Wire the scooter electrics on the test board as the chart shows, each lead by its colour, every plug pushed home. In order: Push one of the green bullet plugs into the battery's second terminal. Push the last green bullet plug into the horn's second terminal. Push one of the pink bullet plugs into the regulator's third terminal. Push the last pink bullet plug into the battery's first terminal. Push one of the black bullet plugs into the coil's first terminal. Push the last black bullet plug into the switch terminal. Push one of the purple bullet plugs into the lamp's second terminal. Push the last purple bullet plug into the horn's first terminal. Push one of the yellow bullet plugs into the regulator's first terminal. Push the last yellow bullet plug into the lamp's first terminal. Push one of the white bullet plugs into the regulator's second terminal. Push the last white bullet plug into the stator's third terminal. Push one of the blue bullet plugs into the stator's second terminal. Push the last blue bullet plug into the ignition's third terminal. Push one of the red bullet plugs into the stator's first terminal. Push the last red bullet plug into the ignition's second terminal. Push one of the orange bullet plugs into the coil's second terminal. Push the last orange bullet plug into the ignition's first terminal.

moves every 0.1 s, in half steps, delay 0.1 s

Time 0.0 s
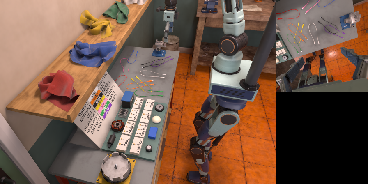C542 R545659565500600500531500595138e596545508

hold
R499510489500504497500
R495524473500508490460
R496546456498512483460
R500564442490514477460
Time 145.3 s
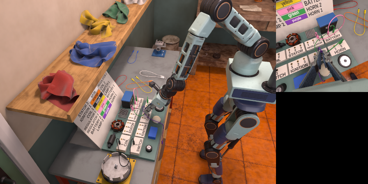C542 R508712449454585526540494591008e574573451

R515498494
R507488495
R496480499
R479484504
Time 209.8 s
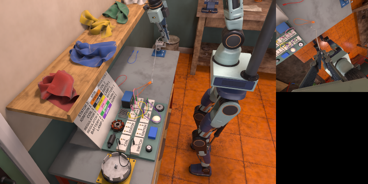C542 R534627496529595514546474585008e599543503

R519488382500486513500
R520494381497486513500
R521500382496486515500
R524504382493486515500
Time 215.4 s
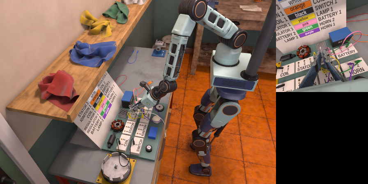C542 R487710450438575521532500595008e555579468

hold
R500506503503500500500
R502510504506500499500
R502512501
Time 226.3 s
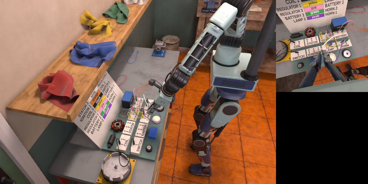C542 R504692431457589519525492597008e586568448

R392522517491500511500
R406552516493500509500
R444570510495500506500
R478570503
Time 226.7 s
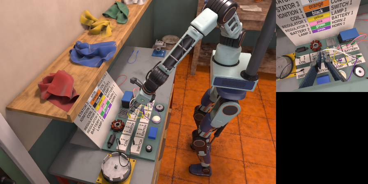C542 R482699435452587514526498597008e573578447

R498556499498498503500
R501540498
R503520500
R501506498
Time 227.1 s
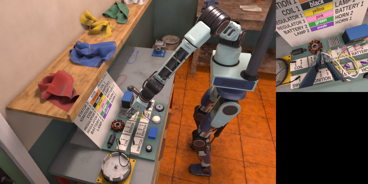C542 R481709435451586513525499597008e572584443

hold
hold
hold
R501502498
R505504497
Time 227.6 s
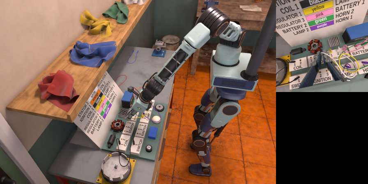C542 R481710435451586513525500597008e572584443

R507506495
R505508497
R501506498
R497506500
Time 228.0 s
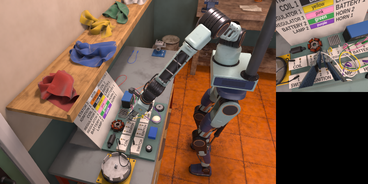C542 R482711434451586513525500597008e572585442

R496504502
R495504503
R496504502
R496506502
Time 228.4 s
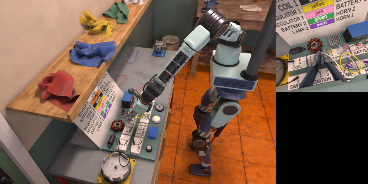C542 R481712434451586513525500597008e571586442

R496506502
R500500500
hold
hold
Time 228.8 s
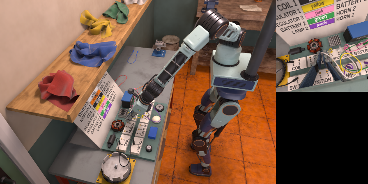C542 R481712434451586513525500597008e571586442

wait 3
R503502500
R503506500
R501508498
R501508498
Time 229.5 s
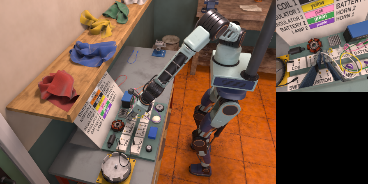C542 R481713434451586513525500597008e571587441

R501506498500500500500
hold
R500506500500500500500
hold
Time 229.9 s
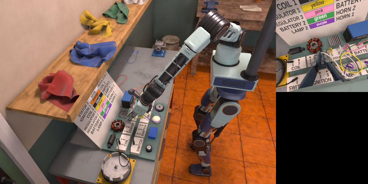C542 R481713434450586513525499597008e572587441

hold
R500508500
R500514500
R501516498
R501516498
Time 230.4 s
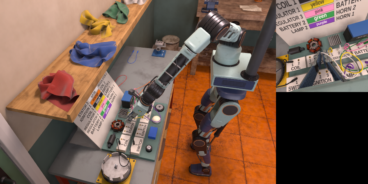C542 R481714434450586513525500597008e572588440

R501518498
R503522500
R503524500
R503526500
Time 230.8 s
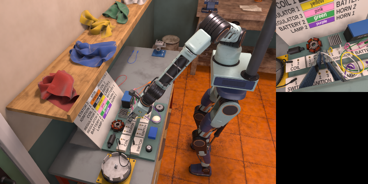C542 R481715434450585513525500597008e572590439

hold
hold
R503512500
R501504498500500497514
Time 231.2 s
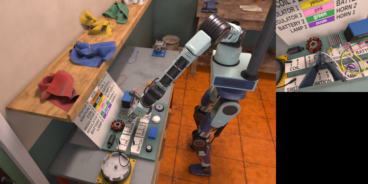C542 R481716434449585513525500597008e572590439

R501502498
R501502498500500497500
hold
hold
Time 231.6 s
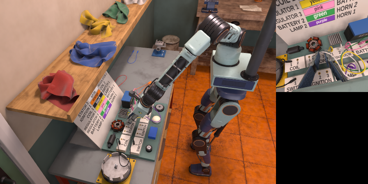C542 R481716434451586513525499597022e571589440

hold
hold
hold
R504476501
R511452499
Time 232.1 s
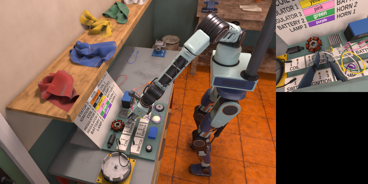C542 R481716434451586513525500597022e572588440

R517426498500498500500
R522414504501496498500
R530406526502488497500
R539414554505476497509
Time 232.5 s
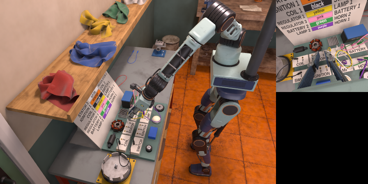C542 R485699435451586512522499597022e579572448

R537450585507464495500
R534488608509456492515
R530514617510454490500
R529524615511454489500
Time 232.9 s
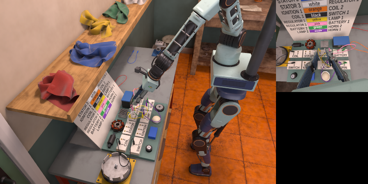C542 R493690454452588503494494600040e579559467

R528530611511458486500
R525530611512462484500
R523532610515462484500
R525532611519462482500
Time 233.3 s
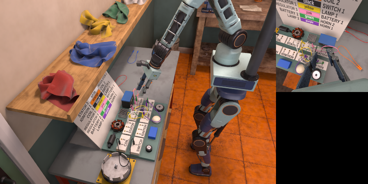C542 R499696479460592498463486592040e570557492

R525532614524464479500
R521532618529466477500
R520530617533468478500
R521528616534468479500
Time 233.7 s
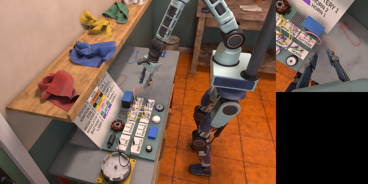C542 R503703503475596507437478575040e564561510

R518524616537468478500
R514522615540472478500
R509518611542472479500
R508516613542472479500
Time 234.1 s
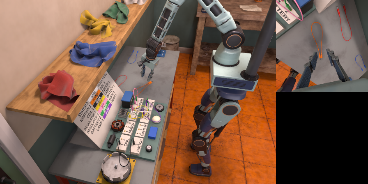C542 R507709528486595529418472550040e558567512

R503512619542472482500
R496510622541474484500
R489508624541474484500
R484504624538476484500
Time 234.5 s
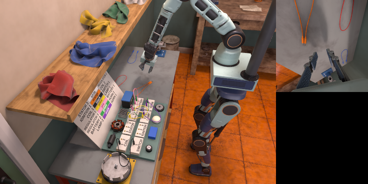C542 R507712554490584554406474524040e550575510

R479500624534478486500
R473496621533480488500
R469494621530482488500
R465494620524486489500
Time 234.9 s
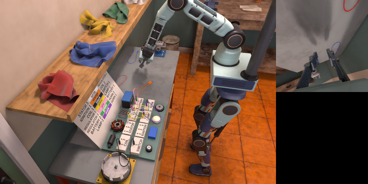C542 R502712581489569571402482502040e543586512

R460494619521488489500e481552541
R459496618520488490500
R455498615516490492500
R453500615516492492500
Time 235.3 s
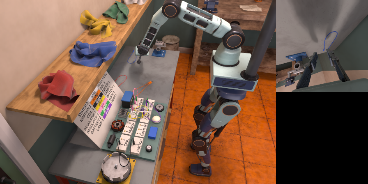C542 R494711607489559580401492492040e540598522

R450510616515492494500
R452520610512494494500
R460530590509496495500
R469536565507496498500
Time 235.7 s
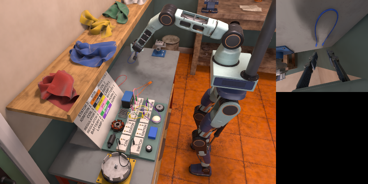C542 R484714631490552585401499488040e539616535

R480536538
R488528519
R492516507
hold
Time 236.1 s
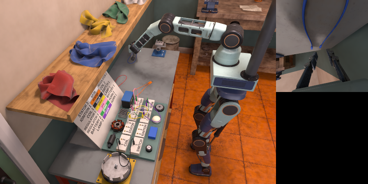C542 R481721639489550586401500487040e539626539

R497500500
hold
hold
hold
R500502500500500500482
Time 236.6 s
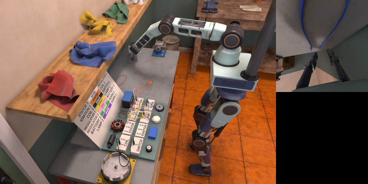C542 R481722639488550586401500487040e539626539

R500504503
R501508506
R501510506500498500500
R502510504
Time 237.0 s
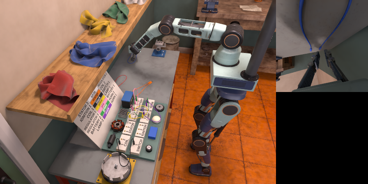C542 R481723640488550586401500486022e539628540

R502508504
R501508506
R499510507
R498510506
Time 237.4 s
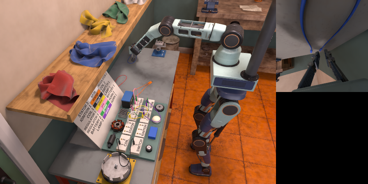C542 R481725641488550586401500486022e540630541

R498508506
R498508506
R498510506
R498508506
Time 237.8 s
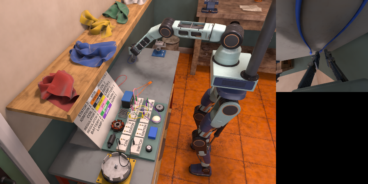C542 R480727642488550586401500486022e540633542

R498508506
R499510507
R501500498
hold
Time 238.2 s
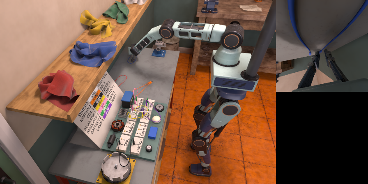C542 R480727643488550586401500486022e541634542

hold
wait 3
R500504500500500500490
R500506500500500500490
R500506500500500500490
